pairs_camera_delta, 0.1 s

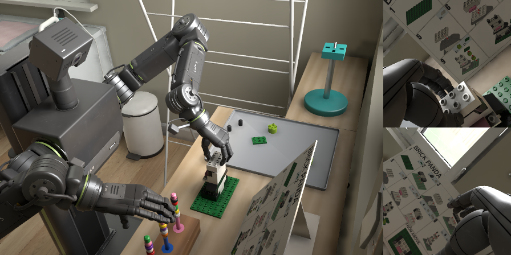R -84 172 717, 41 71 57, 91 -34 -23, 81, tips 13 -10 103, 18 89 104, 3 90 105, -11 90 102, -24 88 86. L 70 90 1055, 8 79 61, -90 -21 38, 26, tips 13 -19 104, 20 -57 105, 5 -57 105, -9 -36 47, -18 -35 42. Base. Camera 854, -8 -79 -61

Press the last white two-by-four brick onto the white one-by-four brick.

R: position x=+0 y=+0 z=+0 | L: position x=+0 y=+3 z=+2 grip=-15 thumb thumb_x=+2 thumb_y=-21 thumb_z=-6 index index_x=-1 index_y=+10 index_z=-3 middle middle_x=+0 middle_y=+10 middle_z=-3 ring ring_x=+0 ring_y=+0 ring_z=+0 little little_x=+0 little_y=+0 little_z=+0 | base forward=+0 left=+0 turn_left=+0.0
